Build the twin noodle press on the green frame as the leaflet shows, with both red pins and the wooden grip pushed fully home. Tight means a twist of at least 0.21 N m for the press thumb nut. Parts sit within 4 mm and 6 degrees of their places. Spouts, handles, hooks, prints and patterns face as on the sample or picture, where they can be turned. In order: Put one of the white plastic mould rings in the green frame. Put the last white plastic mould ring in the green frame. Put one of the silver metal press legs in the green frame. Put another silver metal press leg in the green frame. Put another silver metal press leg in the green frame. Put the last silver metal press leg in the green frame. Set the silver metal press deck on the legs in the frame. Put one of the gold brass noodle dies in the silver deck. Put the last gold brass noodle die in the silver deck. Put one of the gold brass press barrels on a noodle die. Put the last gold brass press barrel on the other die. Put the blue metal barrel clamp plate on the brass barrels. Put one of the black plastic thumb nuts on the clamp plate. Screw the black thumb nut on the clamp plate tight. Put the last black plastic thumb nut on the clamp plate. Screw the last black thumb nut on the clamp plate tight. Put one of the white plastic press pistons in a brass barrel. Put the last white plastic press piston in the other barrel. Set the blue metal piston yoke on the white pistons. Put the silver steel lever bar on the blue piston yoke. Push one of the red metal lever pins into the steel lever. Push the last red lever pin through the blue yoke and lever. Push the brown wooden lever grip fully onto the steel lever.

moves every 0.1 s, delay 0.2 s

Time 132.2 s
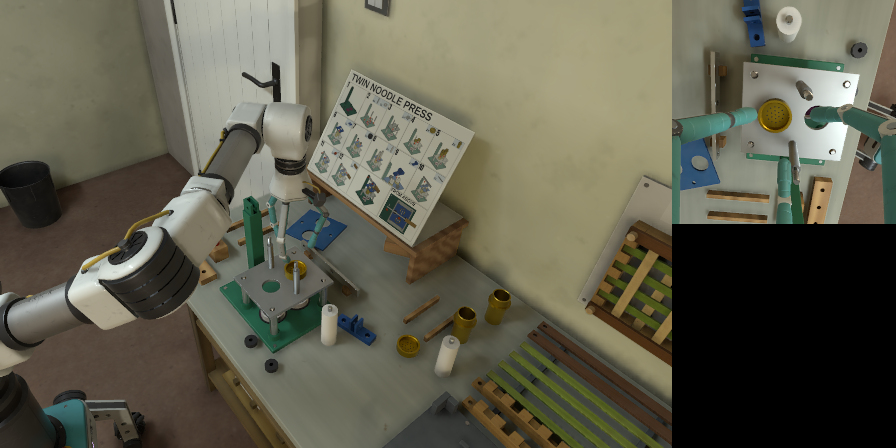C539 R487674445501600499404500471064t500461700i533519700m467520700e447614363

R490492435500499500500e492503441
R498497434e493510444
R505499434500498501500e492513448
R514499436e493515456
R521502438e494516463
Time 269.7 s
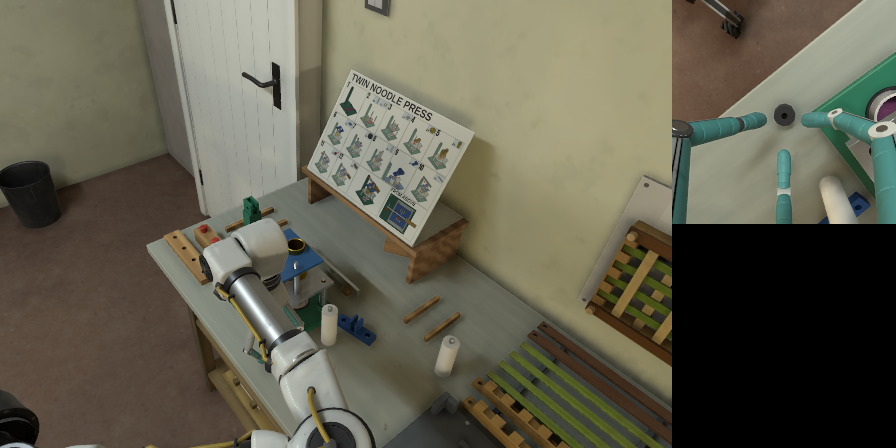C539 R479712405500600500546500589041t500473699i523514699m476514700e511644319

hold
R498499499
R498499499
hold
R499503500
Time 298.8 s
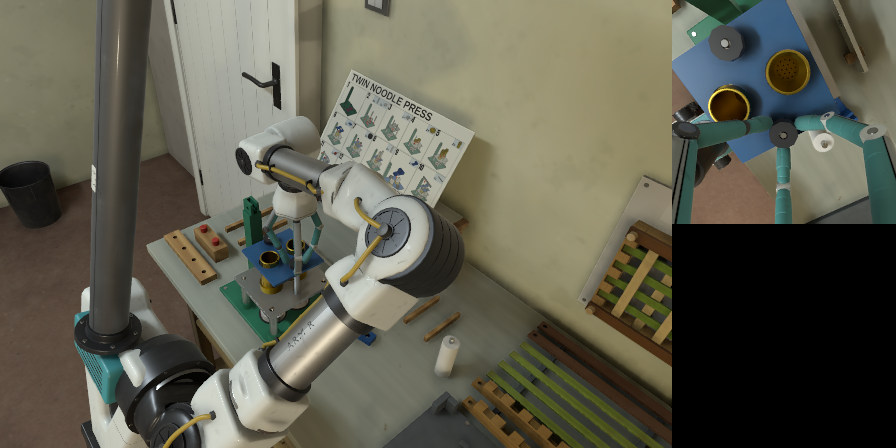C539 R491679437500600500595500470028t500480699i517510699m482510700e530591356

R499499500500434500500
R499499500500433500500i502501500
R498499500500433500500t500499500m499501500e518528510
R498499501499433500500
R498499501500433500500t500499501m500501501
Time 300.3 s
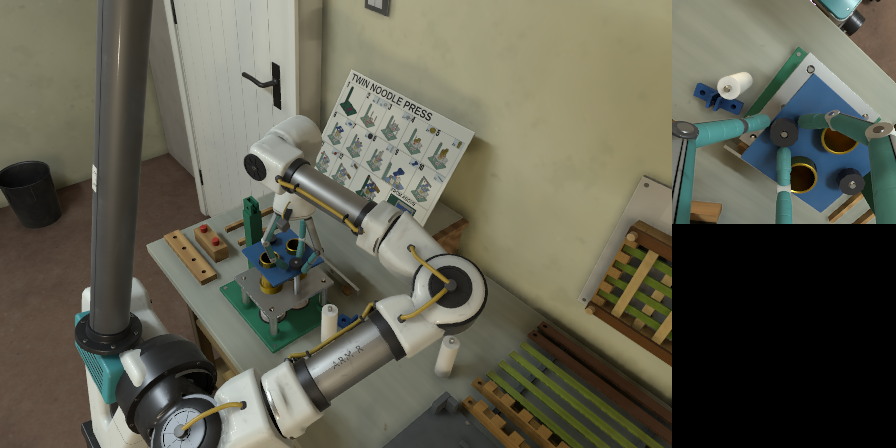C539 R491679437500600500418500557034t500477700i520512699m479512700e548624369

R498499500500432499500e502503499
R498499500500432499500e501500498
R499499500500432500500e502505500
R499499500500433500500e500499498
R499499500500433500500e502505500
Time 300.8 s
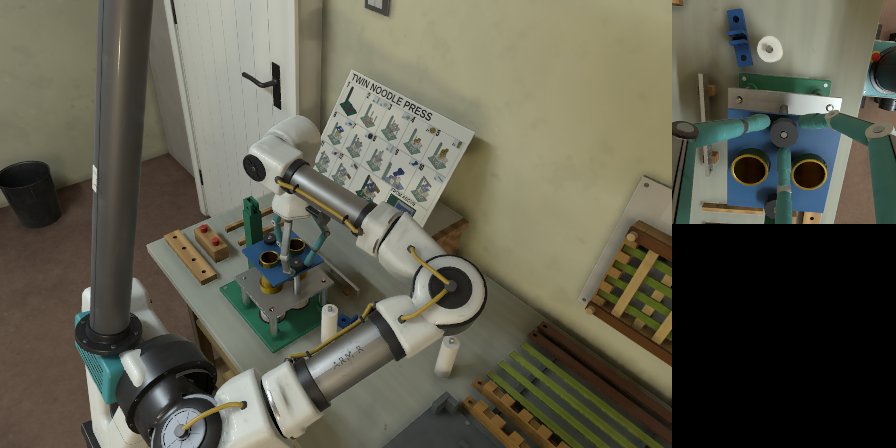C539 R491679437500600500410500455034t500477700i520512699m479512700e548625369

R499499500500433500500e500500499
R498499500500433500500e502506501
R499499500500433500500e500500499
R498499500500433500500e502505500
R499499500500433499500
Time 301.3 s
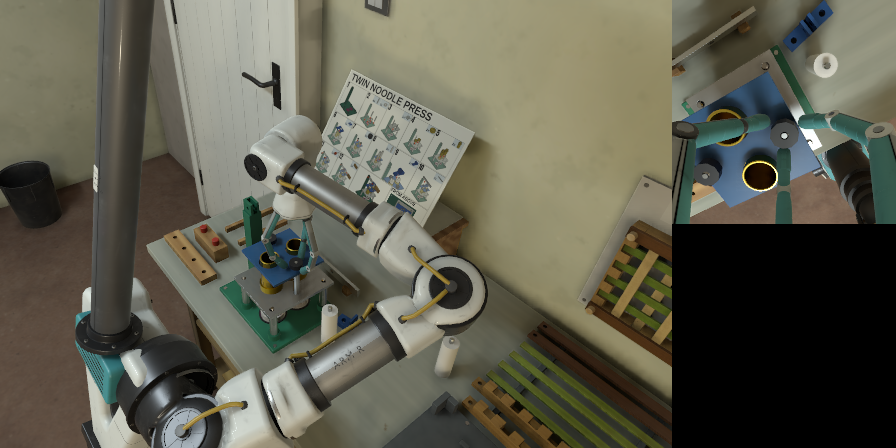C539 R491679437500600500486500401034t500477700i520512699m479512700e549625369

R498499500500432500500e504520508
R499500500500444500500
R499499500500465500500
R498499500
hold
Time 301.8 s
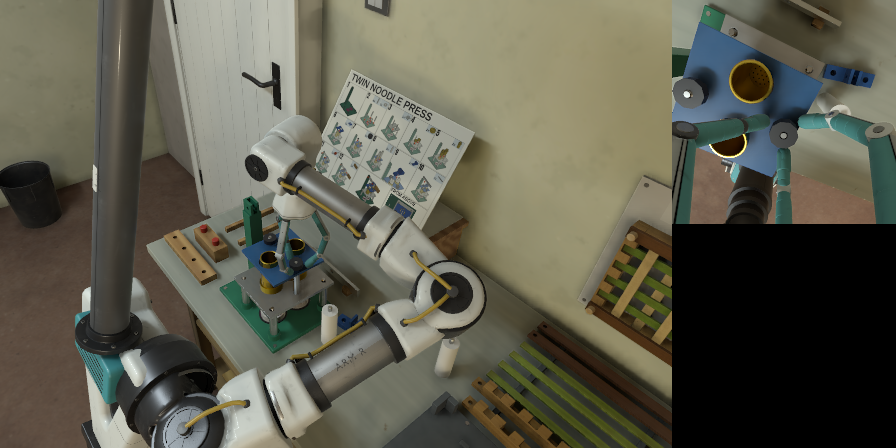C539 R491679437500600500562500421034t500477700i520512699m479512700e549630371

hold
hold
Rt500504500i499499501m503498500
R499499500500502500500i497498501m504498500
R499499500500505500500t500503500i496498500
R499499500500510500500t500505498i495497498m505497498
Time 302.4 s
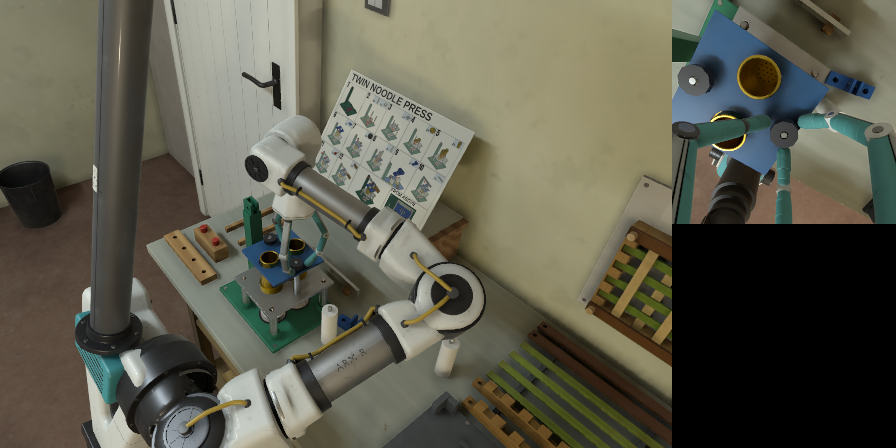C539 R491679437500600500568500427031t500479700i520512700m481511700e549631372

R499499500500527500500t500502500i499499500m501499500
R499499500500545500500m501499500e498484491
R498499500500558500500t500502500i499500500m502498500
R498499500500564500500t500506498i493497498m507494498e495476488
R499499501500566500500t500507497i491496497m509494497
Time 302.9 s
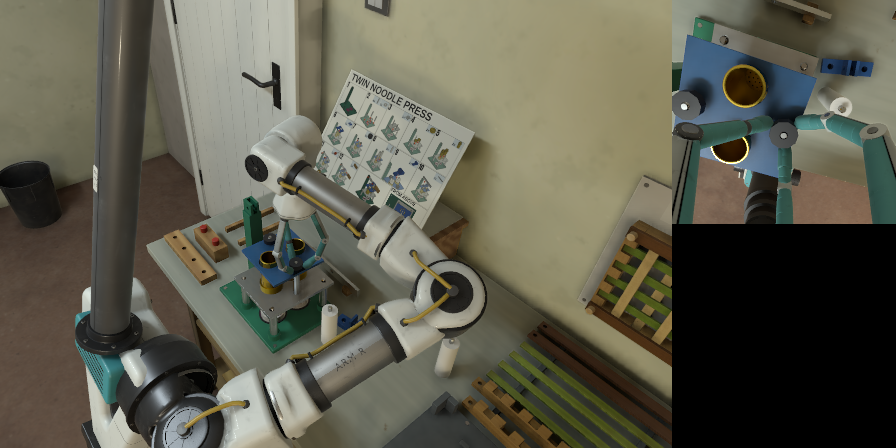C539 R491679437500600500538500408027t500480700i517510700m483511700e549629370

R499499500500567500500t500503499i494498498m505496498e494474487
R499499500500567500500i495499498m505497498
R499498500500567499500i495500499m504497499
R498499500500567499500m504497498e490474488
R498499500500567500500i494499498m505497498
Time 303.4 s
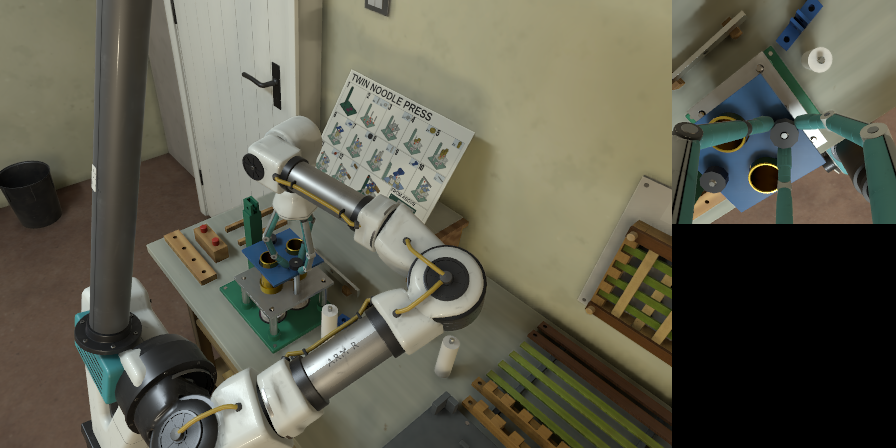C539 R491679437500600500447500415026t500481699i518509699m484510700e547618366

R498499500500567500500e488474488
R499499500500567500500
R499498500500567500500e485474490
R499498500500567500500t500504498i493498498m506496498
R498498500500567500500e482473490
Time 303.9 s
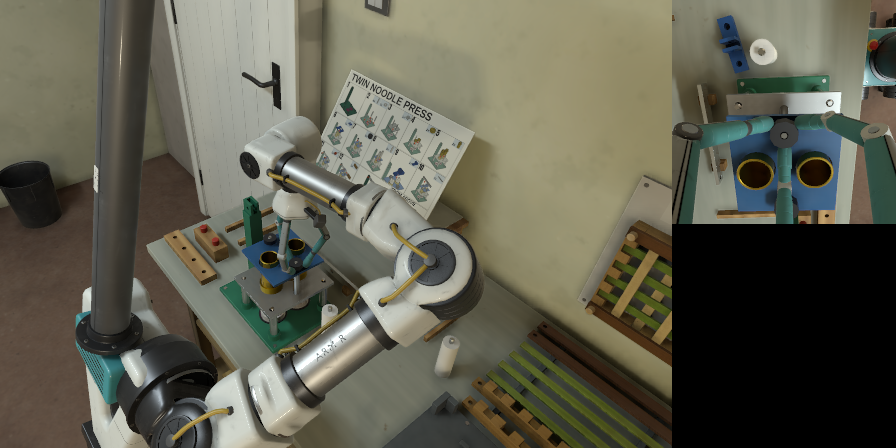C539 R491679437500600500400500505026t500481699i517509699m484510699e540605361

R498499500500567500500t500504499i492498498m507496498
R498498501500567499500t500506499i490496498m509495497e485480493
R499499500500567499500t500507498i489496497e489486495
R499499501500567500500i490497497m510495497e496495497
R499499501501567500500t500506498i491498497m508495497e501501499
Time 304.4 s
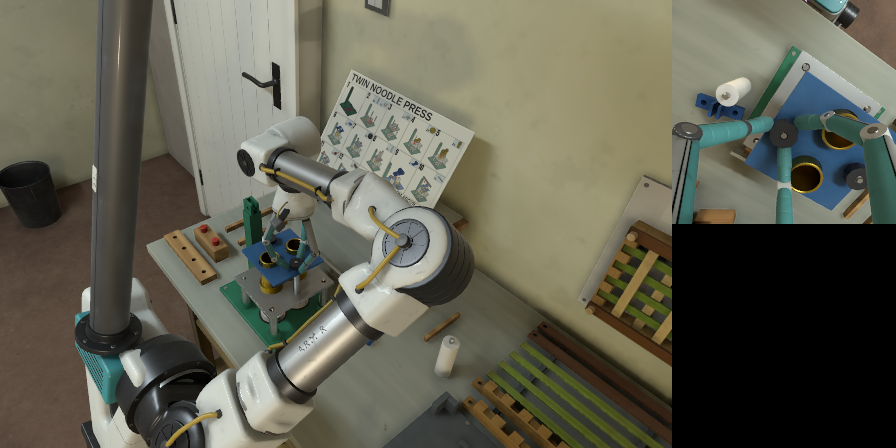C539 R491680437500600500447500585025t500482699i517509699m484510699e533595357

R499499501501567500500t500505499e501501499
R499498500500567500500t500506498i490497497e502502500
R498498500500567500500t500508498i487496497m511494497e503503500
R499499500500567500500i488497497m510495497e503503501
R499499500500567500500t500507498i489497497e503503500
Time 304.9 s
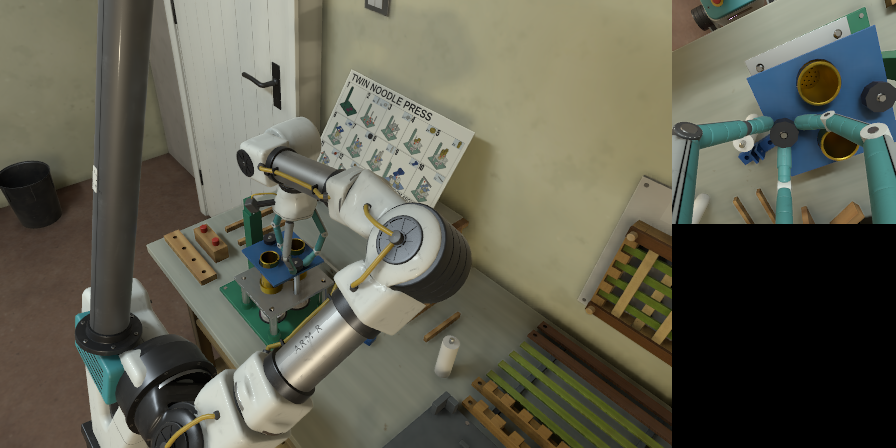C539 R491680437500600500540500592025t500481699i517509699m484510699e533594357

R499499500500567500500t500506498i491498497m509496497e502502500
R499499501500567500500i491498498e502502500
R499499501500567500500t500505499m508496498e502502500
R499499500500567499500m508496497
R499499500500563499500t500507498i489497497m510495497
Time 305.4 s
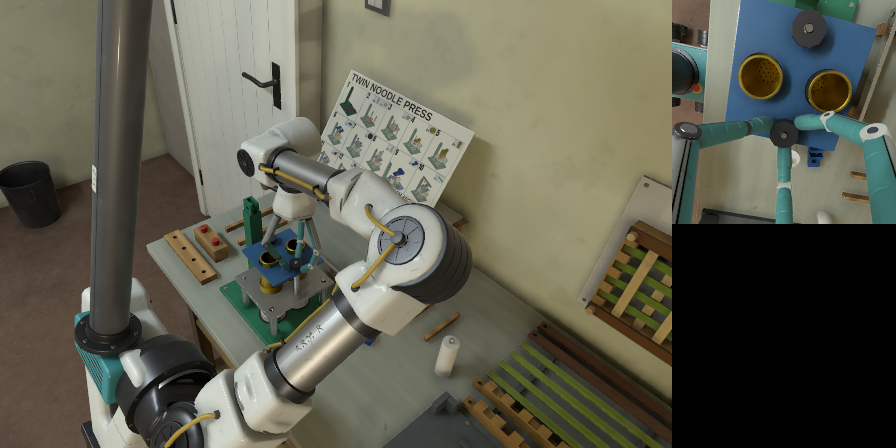C539 R491680437500600500598500519025t500481699i517509699m484510699e533594357

R499498500500545499500i490497497
R499499500500525500500
R499499500t500506498i491498497
hold
hold
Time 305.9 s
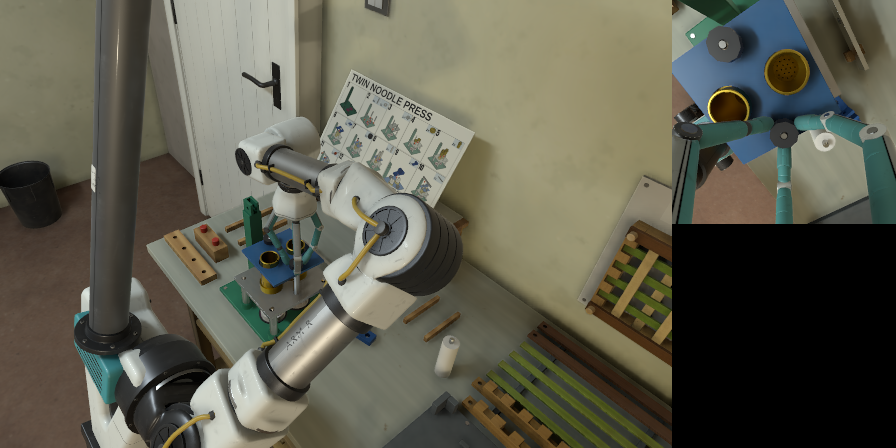C539 R491680437500600500593500462025t500481699i517509699m484510699e529590356

Rt500507498i488496497m511495496
R499498500500499500500t500504499i494498498m506497498
R499498500500497500500t500499500i500500501m500500501
R499499500500485500500i501501500m499500500
R499499500500465500500t500499500i501501500m499501500
R499499500500447500500t500498500i502501499m499502499e521524506
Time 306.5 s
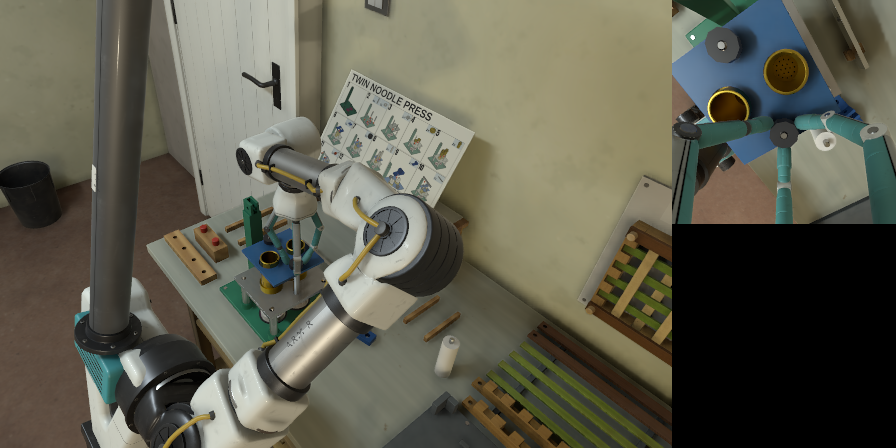C539 R491679437500600500593500463027t500480699i518510700m483510700e529590356

R499500500500438500500t500498500i502501500m499502500
R498499500500434500500
R498499500500433500500m498501500e521529509
R498499501500433500500t500499500i501501500m498500500
R498499501500433500500
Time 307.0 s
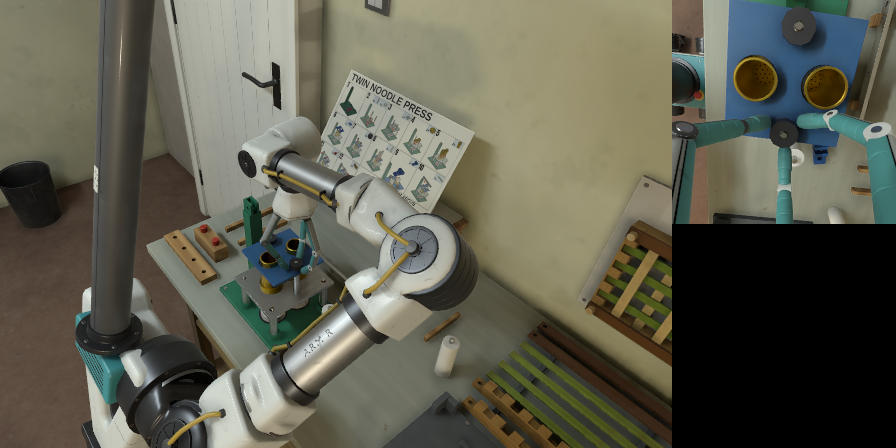C539 R491680437500600500592500539032t500478699i520511699m481512700e537599358

R498499501500433500500e516528510
R499499500500433500500
R499499500500433499500t500499500
R499500500500433499500
R499500500500433499500e512528509
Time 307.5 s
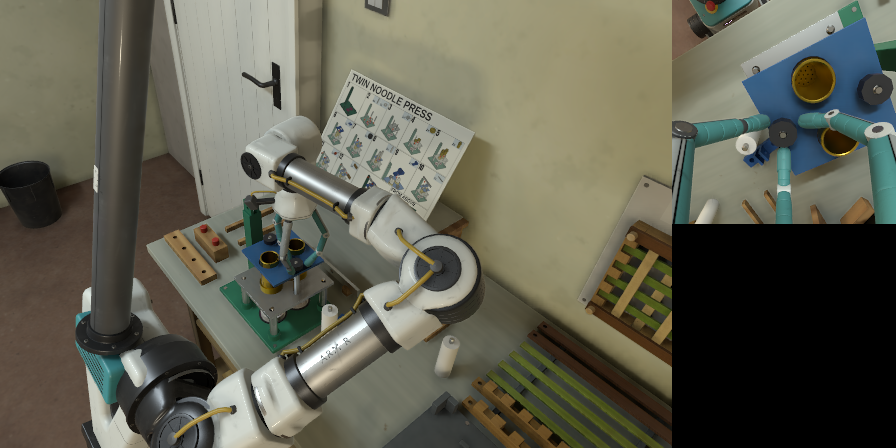C539 R491679437500600500520500598034t500477699i521512699m480512700e543610363

R498500500499433500500
R498499500499433500500
R498499500499433500500e507526511
R499499500500433500500e505515504
R499499500500433499500e503510503
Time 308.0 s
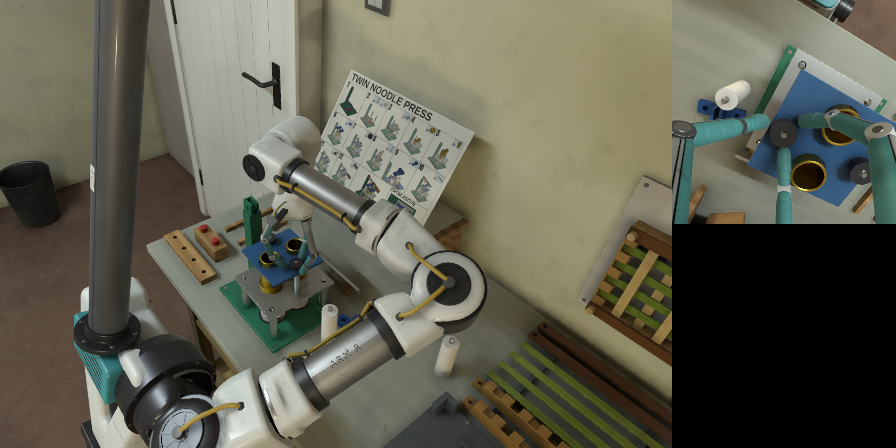C539 R491679437500600500431500572035t500476699i521512699m480512700e548622367

R498499500500433499500e501501499
R498499500500433500500e501503500
R499499500500433500500e501498496
R499499500500432500500e501503500
R499499500500432500500e501499497
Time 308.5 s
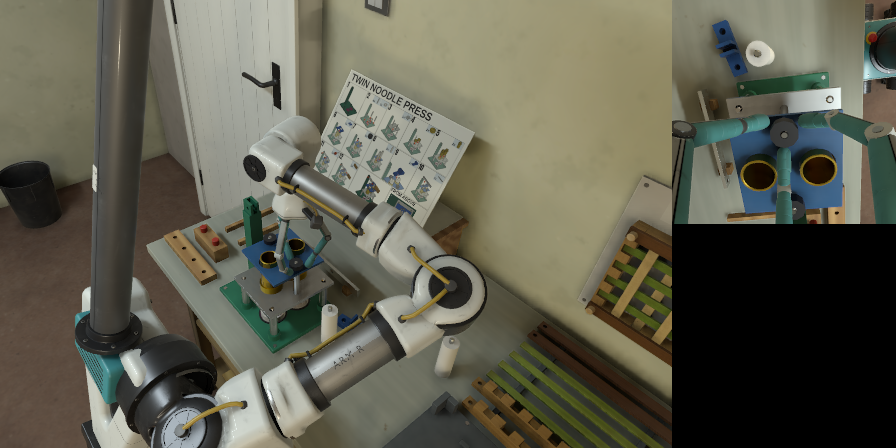C539 R491679437500600500401500484035t500476699i521512699m480512700e548625369

R498499500500432500500e501503500
R498499500500433500500e502505500
R498499500500433500500e502506501
R499499500500433499500e501504501
R499499500500433499500e501501499
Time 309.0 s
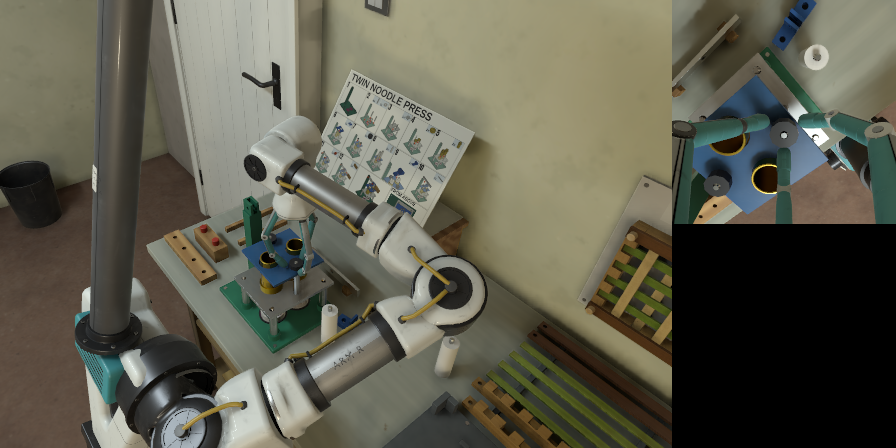C539 R491679437500600500458500409035t500476699i521512699m480512700e549625369

R498499500500433500500e503508501
R498499500500433500500
R499499501500444500500e505520506
R499499501500465500500
R498499500
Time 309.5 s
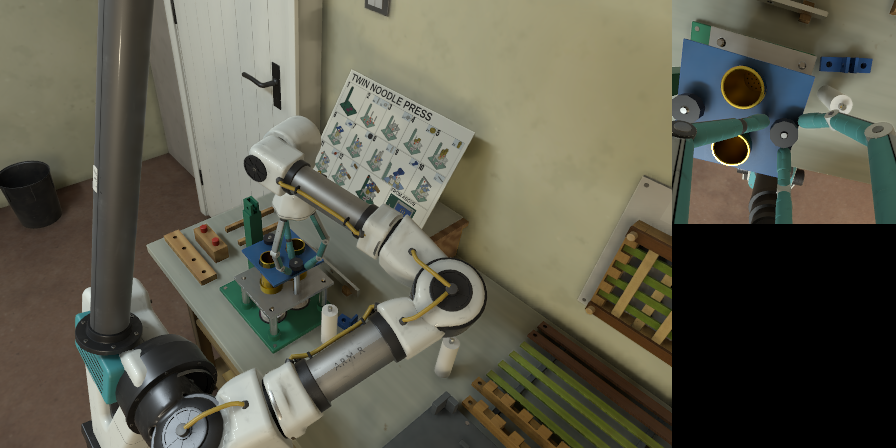C539 R491679437500600500557500418035t500476699i521512699m480512700e549629371

R498499500500495500500
hold
hold
Rt500502500i498499500m503498500
R499499500500502500500t500504500i496498500m504498500
R499499500500505500500i496498500
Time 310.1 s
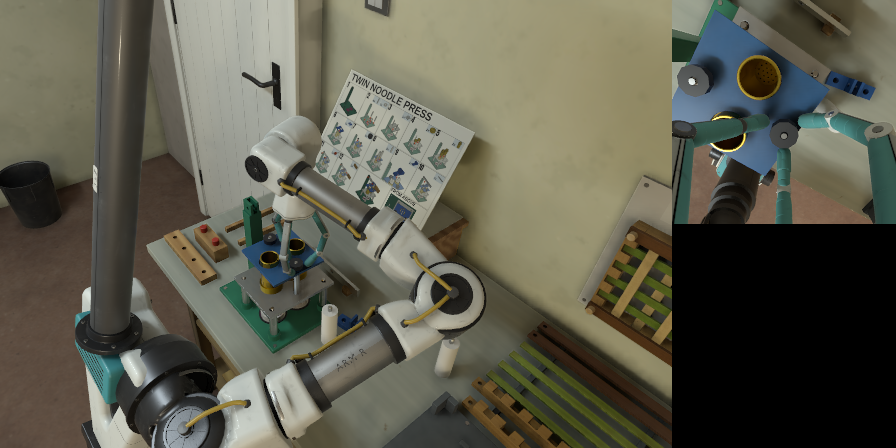C539 R491679437500600500568500427035t500476699i521512699m480512700e549630371

R499499500500510500500t500501500i498499499m503498499
R498499500500527500500t500503499i494497498m508496497
R498499500500546500500t500505498i492495497m510494496e498483490
R498499500500560500500t500502499i496498499m505496498
R498499500500566499500t500502499i494499498m506495498e495474487
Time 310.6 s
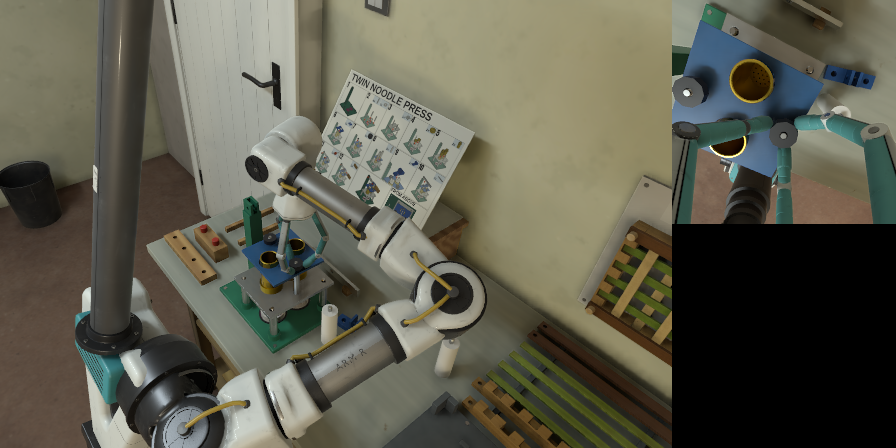C539 R491680437500600500553500415026t500480699i517509699m484511699e549630371

R499499501500568500500t500503499i492498498m507494498
R499499501500569500500t500504499i491498497e493475488
R499499501500569500500m507493497
R499499501500568500500e490473488
R498499500500568500500m508493497
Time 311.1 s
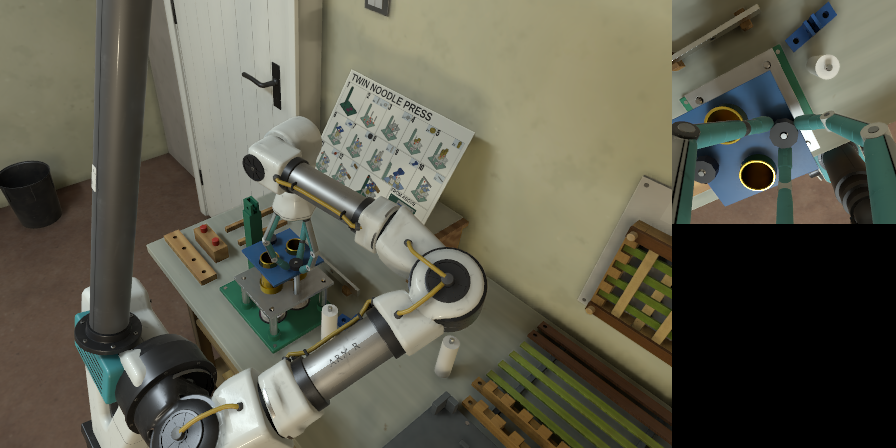C539 R491680437500600500462500408025t500481698i517509698m484511699e547619366

R499499501500569500500
R499498500500569499500t500504499i490497497e487474489
R499499501500569499500t500503499i491498498
R499499501500568500500t500504499i490497497m509493497e484472488
R499499501501568500500t500503499i491498497m507494497
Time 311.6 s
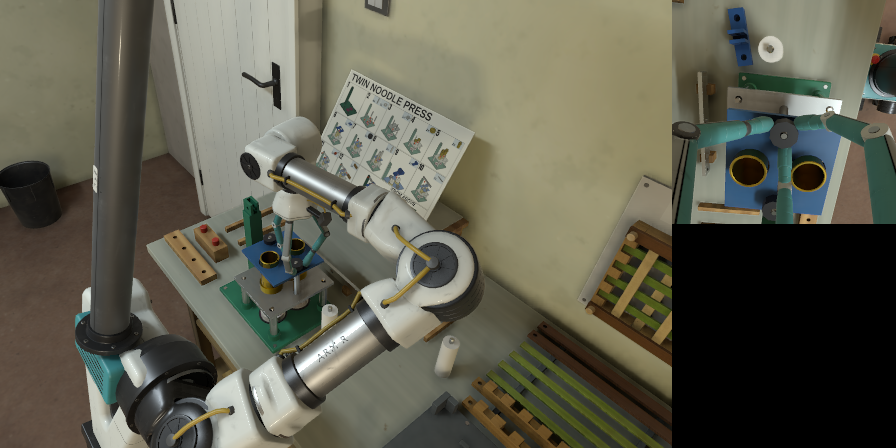C539 R491680437500600500400500491025t500481698i517509698m484510699e541606361

R499499500501568500500t500504499i490498497m508494497e481473489
R499499500500569500500
R499499500500569500500i491498498m507494497e488485495
R499499500500569500500m508494497e495494498
R499499500500568500500m507494498e499499499
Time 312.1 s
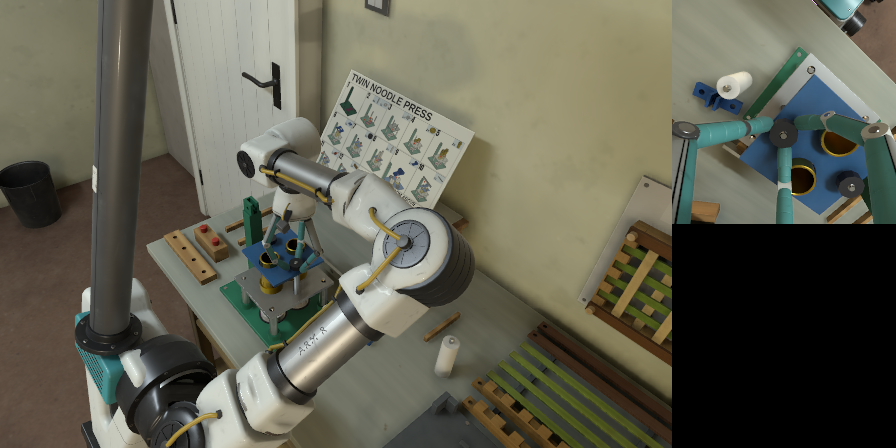C539 R490680437500600500438500578025t500481698i517509698m484510699e533595357

R499499500500568500500e501501500
R499499500500569500500e504504500
R499499500500569500500e501501500
R499499500500569500500e501501500
R499499500500568500500e502502500
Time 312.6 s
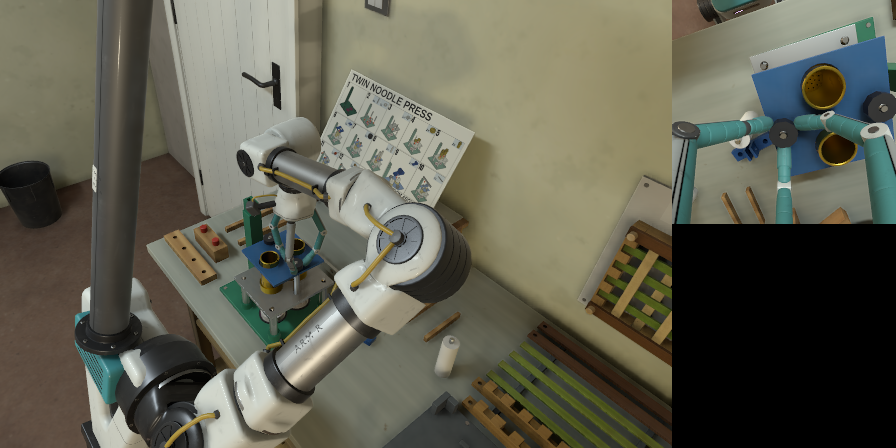C539 R491680437500600500521500598025t500481698i517509698m484510699e533594357

R499499500500568500500e504505501
R499499500500569500500e501501500
R499499500500569500500e501501500
R498499500500565499500e497496498
R498499500500547499500
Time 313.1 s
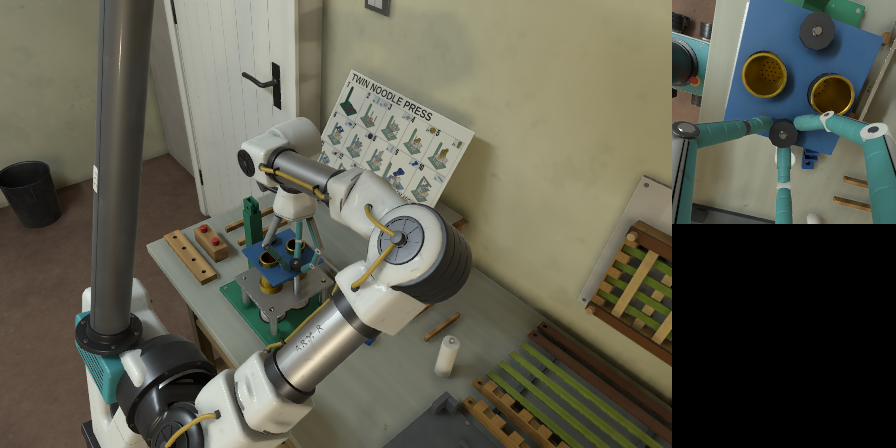C539 R491680437500600500593500536025t500480698i516508698m483509699e533594357

hold
hold
hold
Rt500504499i491499498m509495497
hold
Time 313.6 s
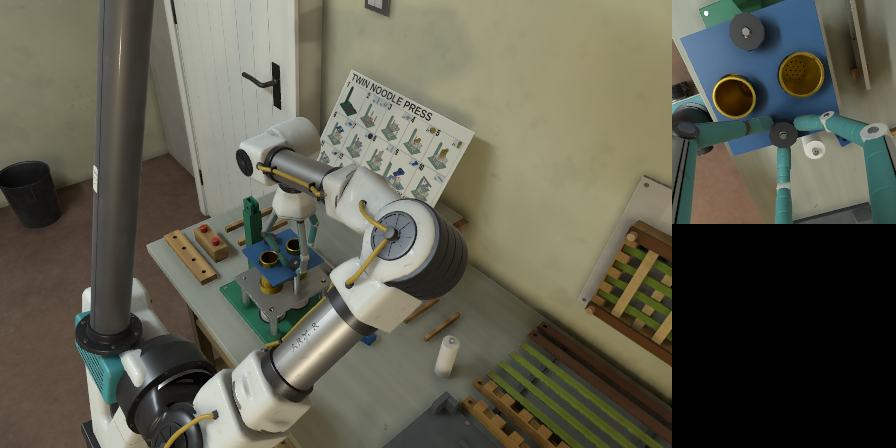C539 R491680437500600500599500486025t500481698i516509699m483510699e531592357

R499499500500504500500t500507498i487496496m513492495
R499499500500511500500t500508498i485495495m514491494
R499499500500517500500m515491494
R498499500501520500500
R498499500500518500500
hold
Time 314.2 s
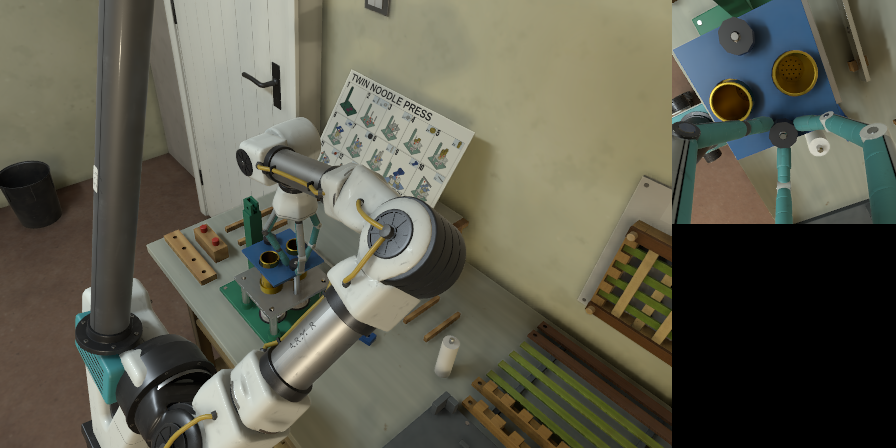C539 R491680437500600500596500473024t500481698i516509698m484509699e530591356

hold
R499498500500502500500t500508497i484495494m515490494
Rt500510497i481493493m518489493
Rt500512496i479492492m520488492
Rt500513496i478492492m521487491
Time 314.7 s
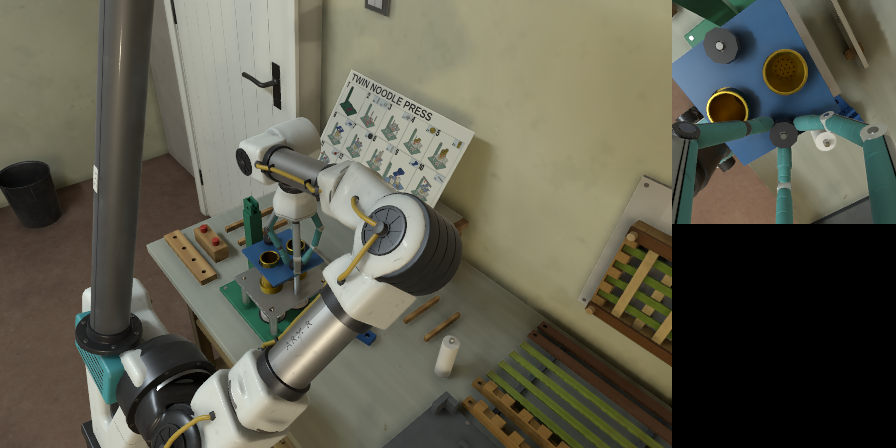C539 R491680437500600500592500461024t500481698i516508698m484510699e529590356

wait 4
R499497500500494500500t500506498i489496496m511494496
R499497500500489500500t500501500i500500501m500500501
R499498500500490500500t500499500i501500500m499501500
R498498500500491500500t500499500i501501500m499501500
R498498500500478500500t500498499i502501499m499501499e508508502
R498499500500460500500
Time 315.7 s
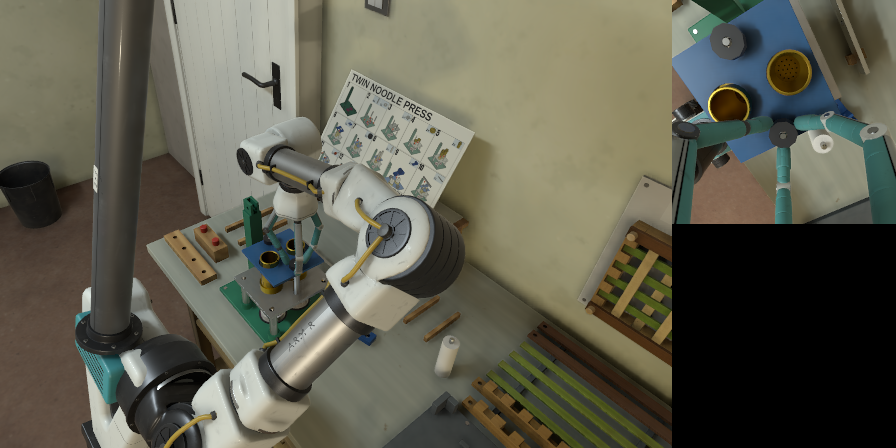C539 R491680437500600500595500470028t500480698i517509699m482510700e530591356

R499500500500446500500t500499500
R499500500500440500500t500499501i502501501m498501500e522527508
R499499500500439500500t500498501i502502501
R498498500500438500500t500498501i502502501m498501500
R498499500500438499500e518527508
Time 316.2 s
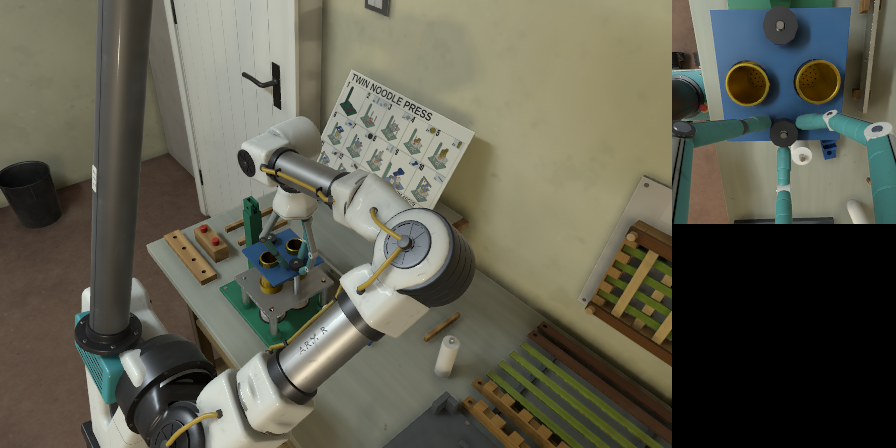C539 R491680437500600500597500523031t500478698i519510698m481511699e536597358

R499500501500438500500t500499501
R499499501500438500500
R498499500500438500500e513525509
R498499500500438500500
R498499500500441499500
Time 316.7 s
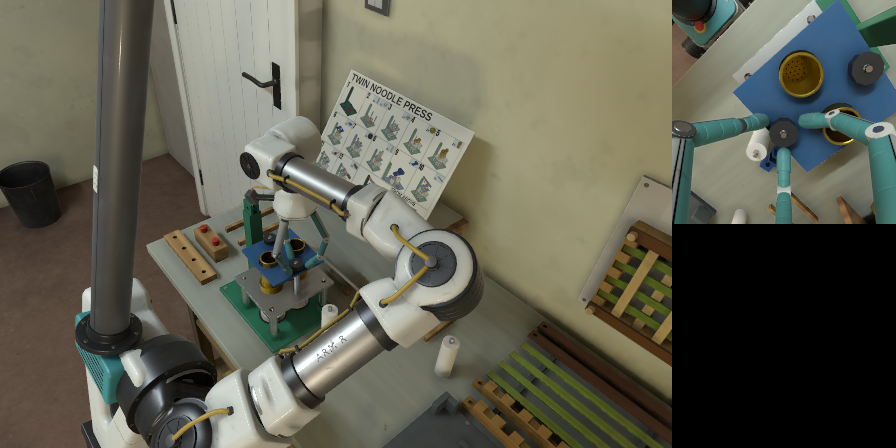C539 R491679437500600500543500590036t500475700i521512699m479512699e543608362

R499499500500457499500
hold
R498499500
hold
hold
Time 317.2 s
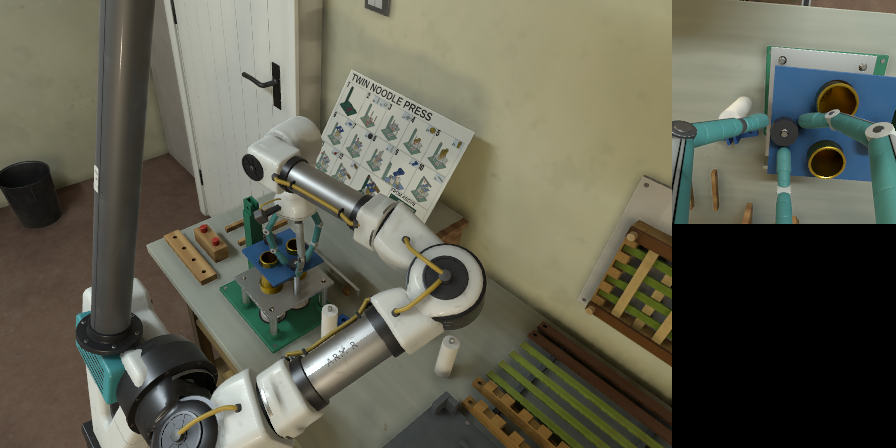C539 R491679437500600501472500596036t500475700i521512699m479512699e546617365

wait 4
R498500500
hold
hold
Rt500505500i496498500m503498501
R499499500
Rt500505500i496498500m504498500
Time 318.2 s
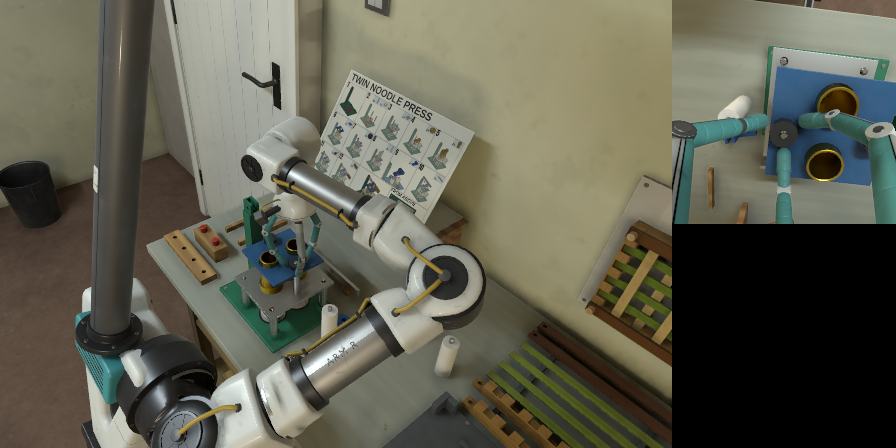C539 R491680437500600500471500596036t500475700i521512699m479512699e546617365

Rt500501500i500499500m501500500
Rt500506498i494496498m507496498
Rt500511496i487492495m513492495
Rm513493495
Rt500512496i485492495m514492495
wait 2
R498499501500507500500i486491495
R498499501500514500500
R498499501500520500500
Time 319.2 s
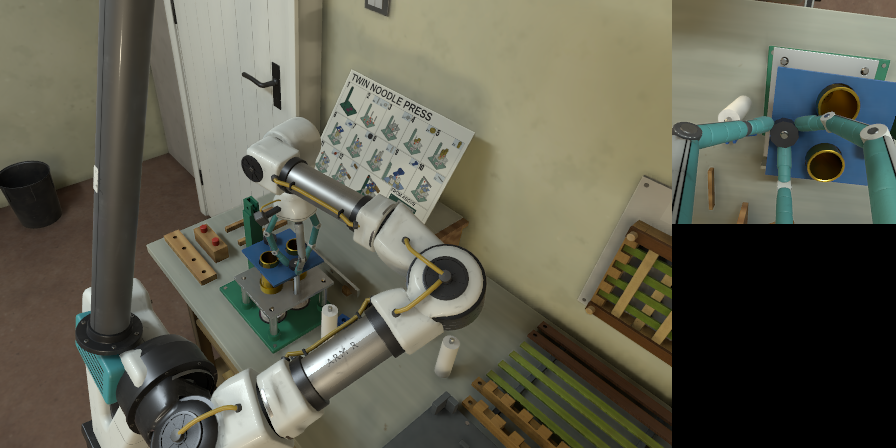C539 R491680437500600500471500596024t500481699i516510699m484509699e546617365

R498499500500522500500e497491495
R499499500500523500500i484494495m513489495
R499499500500523500500
R498499500500523500500t500513496i482494494m514487494
R498499500500521500500t500515495i479492493m516486493
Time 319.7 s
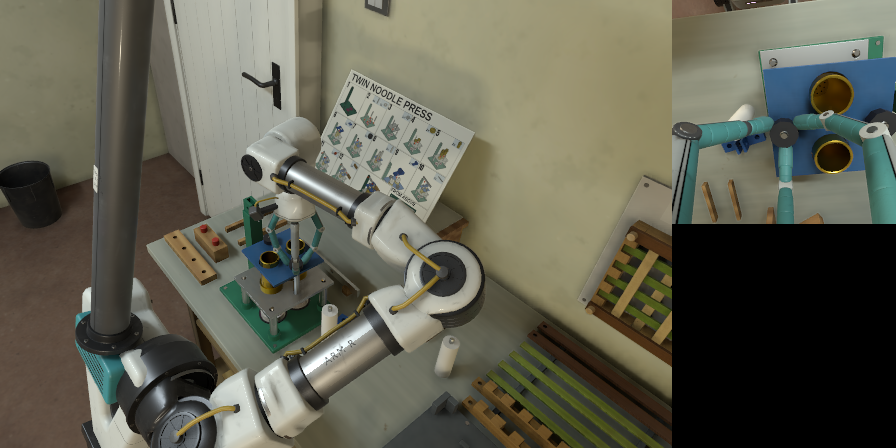C539 R491680437500600500499500600024t500481699i517508699m485511699e545613364

R498499500500515500500t500517495i477491492m518484492
hold
Ri477492492
Rm517483492
R499499501500501500500
